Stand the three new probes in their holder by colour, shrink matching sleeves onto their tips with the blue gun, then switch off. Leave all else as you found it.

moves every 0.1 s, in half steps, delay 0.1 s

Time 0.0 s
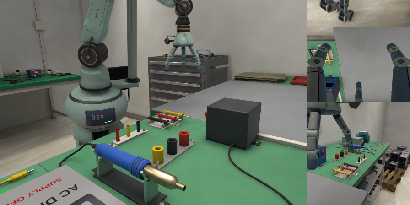C515 R532526498499600501594500534142t500418647i571541647m429541647e456422502

hold
B496499500
B486495500
B479492500
B480493500
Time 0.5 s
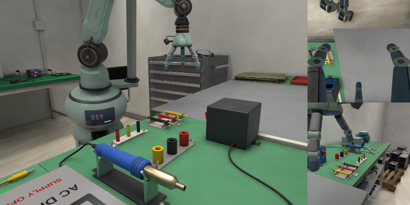C515 R530526500499600501594501534142t500418647i571541647m429541647e454422503

hold
hold
hold
hold
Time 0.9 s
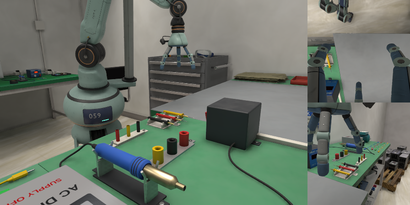C515 R527526504499600501594500534142t500418647i571541647m429541647e450422508

hold
hold
hold
R500502496500504500500t500508500i493496500m507496500
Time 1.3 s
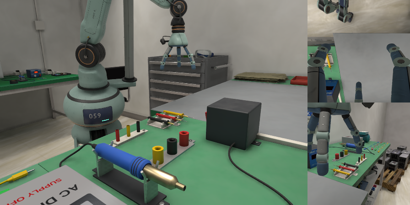C515 R527526504499600501594500534142t500418647i571541647m429541647e451422508

R499504492499510503500t500512500i490494500m510494500
R500506485497520503500t500511500i490494500m510494500
R500508480497528503500t500509499i491495499m509495499
R500510474498532505500t500506500i491495500m509495500
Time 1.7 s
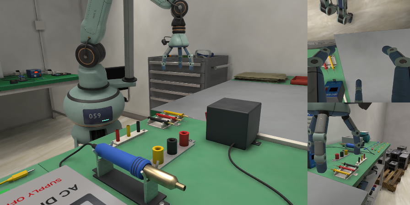C515 R527527502498600500597502523124t500430647i560535647m440535647e452422507

R498512470496536506500t500505500i490495500m510495500
R499514472496536506500t500505500i490494500m510494500
R499514472496536506500t500507500i490494500m510494500
R498512470494536507500t500508500i490494500m510494500
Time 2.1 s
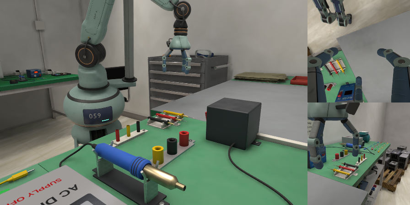C515 R527529495493600499600507497102t500437647i549528647m451528647e455424506

R496512471493536505500t500508500i490494500m510494500
R497512473493536505500t500508500i490494500m510494500
R499512472493536505500t500508500i490494500m510494500
R499512472493536505500t500509500i489494500m511494500
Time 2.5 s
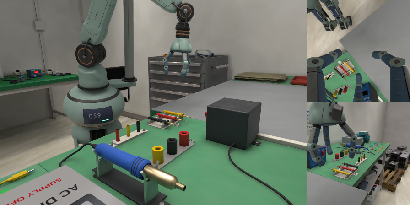C515 R526532489488599497595511469078t500447647i538522647m462522647e459426504

R496512471493536505500t500511500i489494500m511494500
R496514471493536503500t500512500i489494500m511494500
R496512471493536503500t500512500i489494500m511494500
R497512473493534505500t500512500i495497500m505497500
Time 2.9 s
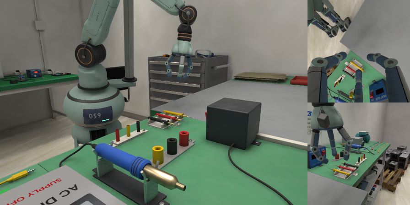C515 R525535483483599496582512444050t500460647i526515647m474515647e462428501

R497512473492534506500t500513500i495497500m505497500
R496512471491536504500t500513500
R496512471491536504500t500505498i490494496m510494496
R497512473491536504500t500504500i499499500m501499500
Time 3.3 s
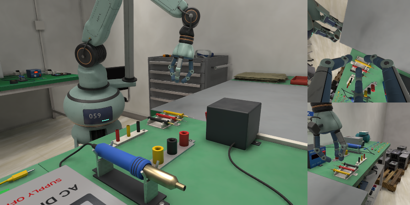C515 R524537477478598495563510423031t500475647i520511647m480511647e465431499

R497512473491536504500t500502500i501500500m499500500
R496512471488536503500
R496512471488536503500
R497512473488534503500
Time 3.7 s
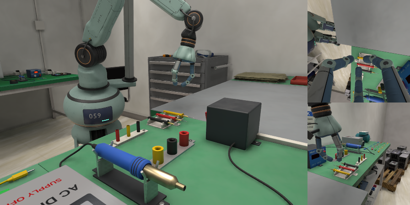C515 R523540470474596494540505408028t500478647i519511646m481510646e468434496

R497512473489534505500
R495512474488536503500
R495512474488534503500
R495512472488534503500
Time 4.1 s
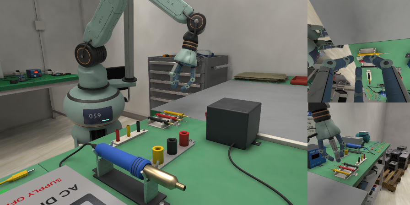C515 R522543465470595494514498401028t500478647i519511647m481511647e471437493

R497512473488534503500
R497512473488534503500
R495512474486536504500
R496514476486534502500
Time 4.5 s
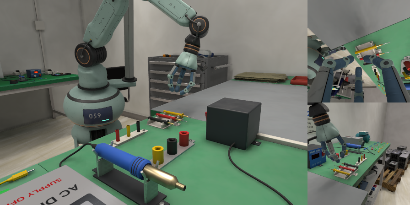C515 R521545459465594494488489401028t500478647i519511647m481511647e474440490

R497516477486534502500
R499516481484534504500
R497520484485532506500
R499524487485532506500
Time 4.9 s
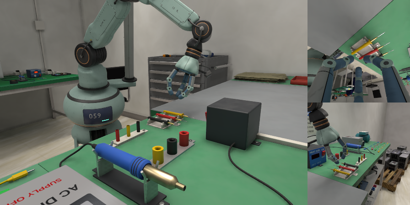C515 R520549454461592493464478410028t500478647i519511647m481511647e476444488

R498526490484532504500
R500526494484530504500
R499526498487526505500
R501522502489520505500
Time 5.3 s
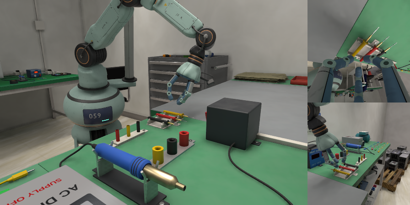C515 R520554452455589493445466424028t500478647i519511647m481511647e481449485

R501512502493512503500
hold
R500502500500502500500
hold
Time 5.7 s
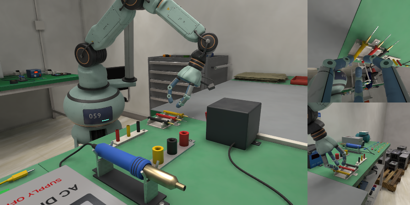C515 R520557452453588493440462430028t500478647i519511647m481511647e483452485

hold
R497510497
R491520493
R487532490
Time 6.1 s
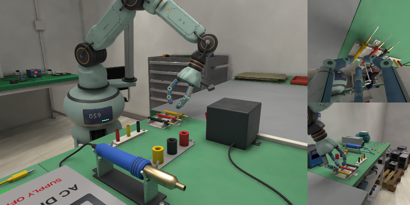C515 R519558452453588493440462430028t500478647i519511647m481511647e483453485

R489536489
R492532491
R492524492
R497512497
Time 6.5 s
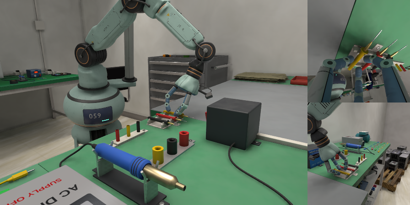C515 R517565450453588493440462430028t500478647i519511647m481511647e484456482

hold
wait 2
Rt500505500i497497500m504498500
hold
Rt500505500i496497500m504498500
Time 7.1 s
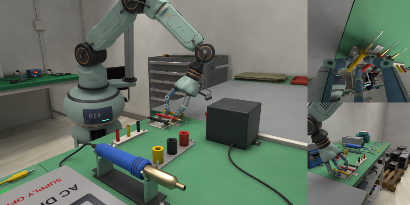C515 R517566450453588493440462430027t500479647i518511646m481511647e484456482

Rt500499500i496498500m505498500
Rt500499500i496498500m504498500
Ri496498500m504497500
Ri496498500m505497500
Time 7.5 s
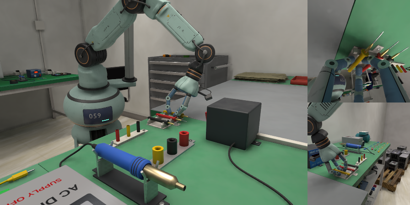C515 R517566450453588493440462430018t500480647i514508646m487508647e484456482

Ri496498500
Ri496498500
Ri495497500m500500499
hold
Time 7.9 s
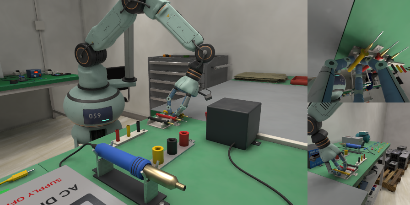C515 R517566450453588493440462430013t500480647i510506647m490506647e484456482

Rt500504499i497498498m505497498
Rt500510496i492495494m511493494
Rt500514493i487492490m516490490
Rt500515493i486491490m515491490
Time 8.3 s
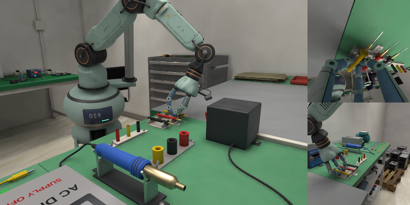C515 R517566450453588493440462430009t500481647i507505646m492505646e484456482

Rm514491491
hold
Ri488491492
hold
R500494500
R500482500
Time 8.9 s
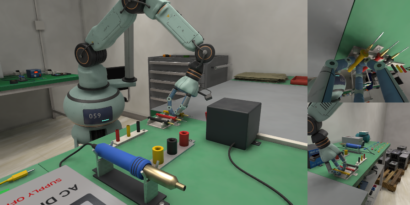C515 R517566450453588493440462430006t500482646i506504645m494505645e484456482

R497466493498498496500i488490491m513490491
R492452482496498491500
R483454466492498482500
R476468449489498474500
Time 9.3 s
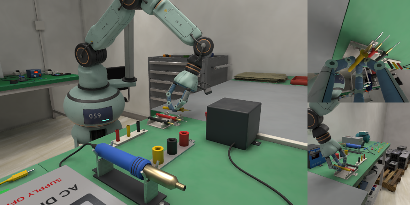C515 R516559448456589492439463430006t500482646i506504645m494505645e481451483

R472480438487496469500
R470484434484496468500i489490492m512489492
R469484437484496468500
R469484437484496468500
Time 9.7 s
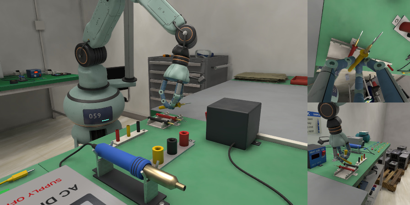C515 R511554435476595482433470432006t500482646i506504645m494504645e467440483

R470486434482496468500
R469486433482496468500
R469486433482496468500
R469484433480496469500
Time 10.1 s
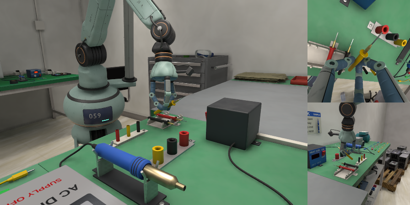C515 R505551421500595469429478433006t500482647i506504645m494504646e455433482

R469486433480496469500
R468486429480496469500
R467486427480496469500i490490492m511489491
R470486428480496469500
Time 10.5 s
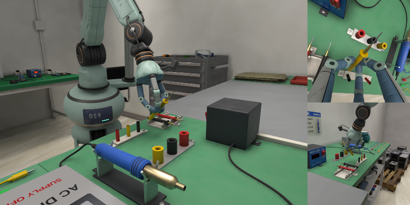C515 R498548405523587456426486434006t500482647i506503645m494504646e447431481

R471486426481496471500
R468486424481494471500
R471488427479492472500
R477488430479492470500
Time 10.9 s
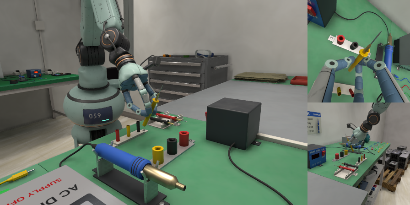C515 R492545389542573446426493433006t500482647i507503645m494504645e442433475

R488496436480490469500
R504506444481486471500
R521510452483484475500i490490493m510488492
R530514459485484476500
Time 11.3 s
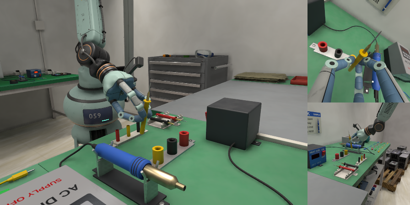C515 R490544375561553441431498428006t500481647i507503645m494504645e438441463

R529514470488486481500
R519512483492490486500
R509506492
R503502497498498496500
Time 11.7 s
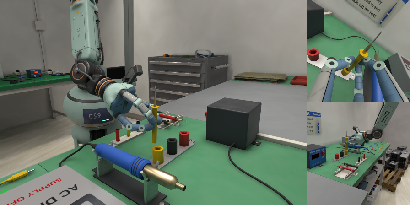C515 R496546368573538443438500421006t500481647i506503646m494503646e439451454

hold
hold
Rt500515492i491491493
R502502499
R506508498504500498500
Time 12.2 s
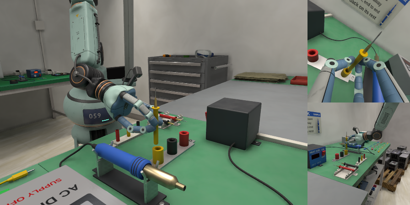C515 R496546368574537444439501421006t500481647i506503646m494503646e439452453

R507518495
R505522496504500498500
R504524498
R501526502
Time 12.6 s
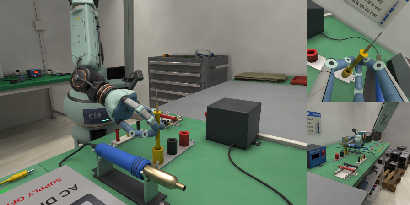C515 R497549367574537445439503421006t500481646i506503646m494503646e440455451

R500528500i492491494m509488492
R500528500
R500524500
R500520500
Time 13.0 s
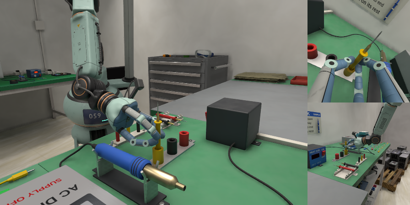C515 R497555367574537445439504421006t500481646i507503646m494503645e440459449

R500514500
R500506500
hold
hold
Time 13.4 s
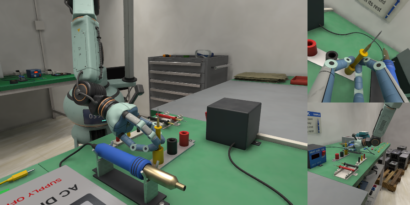C515 R497558367574537445439504421006t500481646i507503646m494503645e440461447

Rt500508496i496495497m504494496
Rt500501500i499500500m500500501
Rt500498500i502501500m498501500
Rt500496500i503502500m496502500
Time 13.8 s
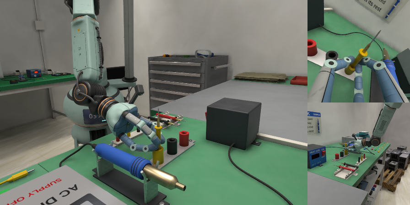C515 R497558367574537445439504421007t500480647i507503646m494504645e440461447

Rt500493500i511506500m488506500
Rt500493499i510507500m485507500
Rt500498500m483508502
Rt500504500i504503501m484507503
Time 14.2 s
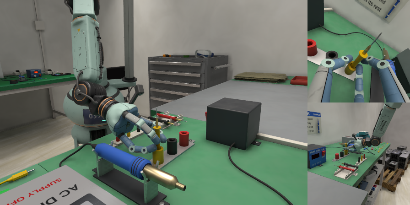C515 R497558367574537445439504421021t500473647i515508646m490507643e440461447

R494500502m483507504
R484496509t500504500m482507505
R477488523503500503500m484505505
R473476538506502508500m501499502
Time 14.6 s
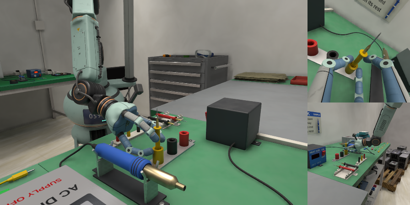C515 R496558368574537445439504421032t500477647i519511647m476514646e440460448

R480476550509506516500m508496500
R498484557512508523500m510496499
R515492561517508530500
R520494563518508532500m503499499
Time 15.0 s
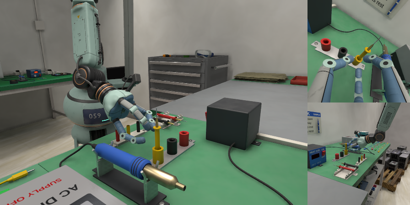C515 R492554378568549445436502423030t500478647i519511647m478512648e439448457

R518492564516506532500
R520492568517506534500
R520494568516506532500
R519494566514504533500
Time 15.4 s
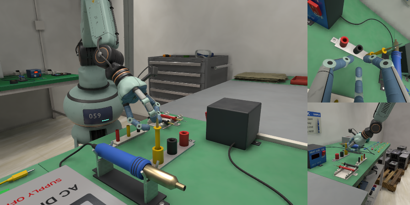C515 R496553393550570449432496427028t500478647i519511647m481511647e444437470

R522496567514504533500
R523496569516504532500
R520498568515504531500
R522498567515504531500
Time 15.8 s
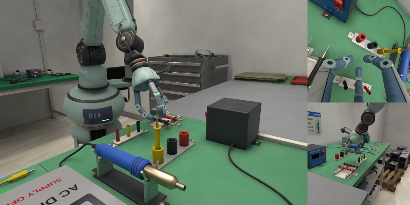C515 R500552407530585457432487428028t500478647i519511647m481511647e447432479

R522498567514504533500
R522498567514504533500
R521498565516504532500
R521498565517504534500
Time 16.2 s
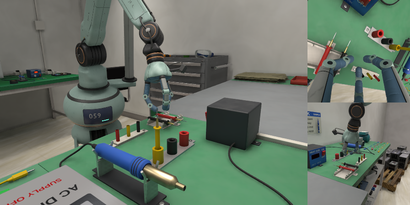C515 R504551422508594466434479428028t500478647i519511647m481511647e453431484

R522498562515504535500
R520500559514506533500
R519508551516508532500
R516518537514508533500
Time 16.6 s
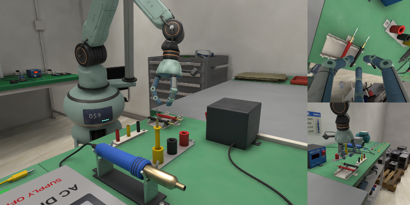C515 R509551436483596477438471427028t500478647i519511647m481511647e462435486

R510528524513510531500
R507534512512512528500
R504532505509510522500
R503524501506508515500
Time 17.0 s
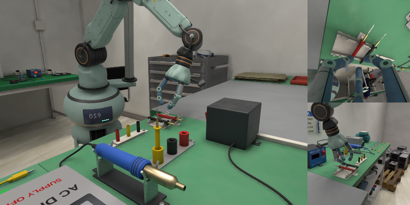C515 R511556442460591489440465428028t500478647i519511647m481511647e475446482

R500514500503504507500
hold
hold
R500500500500500500500
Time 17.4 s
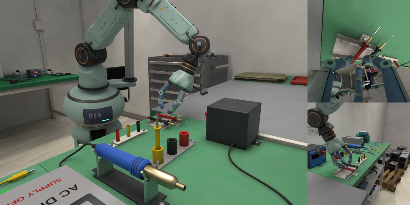C515 R511559443453588493440463429028t500478647i519511647m481511647e479452480

hold
R499504498
R498510494
R495518493
R494524492
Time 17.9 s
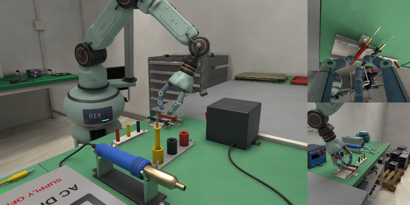C515 R510561442453588493440463429028t500478647i519511647m481511647e479452480

R494526492
R494520492
R496514495
hold
